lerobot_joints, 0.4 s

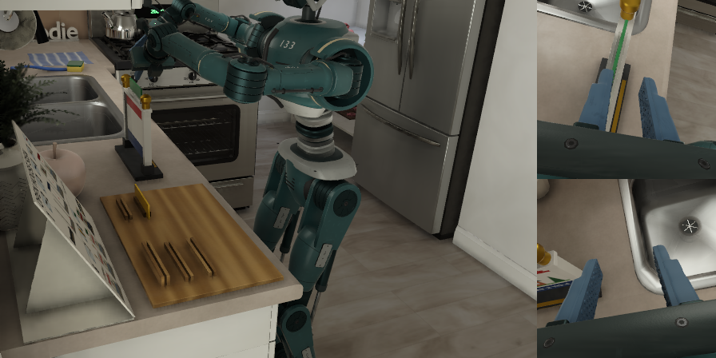R joints 116 105 -94 133 -104 67 31, 405 -416 277, 75 -1 -67, -2 -100 0, 50. L joints 94 17 -83 92 -73 49 -17, 455 -139 277, 4 -77 -64, -100 -5 -1, 26. Torso joints 476. Base. Camera 880 1464 696, -42 -81 -40, -90 44 6
{"right_j1.pos": 115.6, "right_j2.pos": 105.4, "right_j3.pos": -94.3, "right_j4.pos": 132.5, "right_j5.pos": -104.5, "right_j6.pos": 67.1, "right_j7.pos": 30.8, "right_grip.pos": 45, "left_j1.pos": 94.4, "left_j2.pos": 17.4, "left_j3.pos": -83.3, "left_j4.pos": 91.9, "left_j5.pos": -73.2, "left_j6.pos": 48.8, "left_j7.pos": -16.6, "left_grip.pos": 24, "t1.pos": 476.4, "forward.pos": 0.0, "left.pos": 0.0, "turn_left.pos": 0.0}

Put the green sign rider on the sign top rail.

{"right_j1.pos": 115.5, "right_j2.pos": 105.5, "right_j3.pos": -94.4, "right_j4.pos": 132.6, "right_j5.pos": -104.7, "right_j6.pos": 66.9, "right_j7.pos": 30.8, "right_grip.pos": 45, "left_j1.pos": 99.6, "left_j2.pos": 38.0, "left_j3.pos": -85.1, "left_j4.pos": 115.4, "left_j5.pos": -77.6, "left_j6.pos": 46.6, "left_j7.pos": -1.5, "left_grip.pos": 24, "t1.pos": 477.6, "forward.pos": 0.0, "left.pos": 0.0, "turn_left.pos": 0.0}
